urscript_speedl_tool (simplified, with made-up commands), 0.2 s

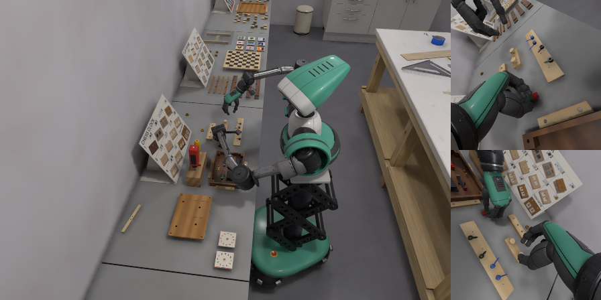R 39 1159 1585, -1 100 1, -94 0 -35, 24, tips 15 27 124, 24 66 126, 6 66 125, -10 40 66, -21 39 60. L -12 1270 1415, -1 100 0, -3 0 -100, 14, tips 15 -31 125, 24 -60 126, 6 -60 125, -10 -40 66, -21 -39 60. Base. Camera 2155, 0 68 73, 100 -1 0

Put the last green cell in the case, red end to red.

right: speedl(in_tool([0.000, 0.000, 0.000, 0.00, 0.00, 0.00]), a=5)
right: rq_move(190)
right: set_thumb([0.000, 0.000, 0.000])
right: set_index([0.000, 0.000, 0.000])
right: set_middle([0.000, 0.000, 0.000])
right: set_ring([0.000, 0.000, 0.000])
right: set_little([0.000, 0.000, 0.000])
left: speedl(in_tool([0.000, 0.000, 0.000, 0.00, 0.00, 0.00]), a=5)
left: rq_move(255)
left: set_thumb([0.000, -0.006, 0.000])
left: set_index([0.000, 0.006, 0.000])
left: set_middle([0.000, 0.007, 0.000])
left: set_ring([0.000, 0.000, 0.000])
left: set_little([0.000, 0.000, 0.000])
set_base([0.000, 0.000, 0.00])
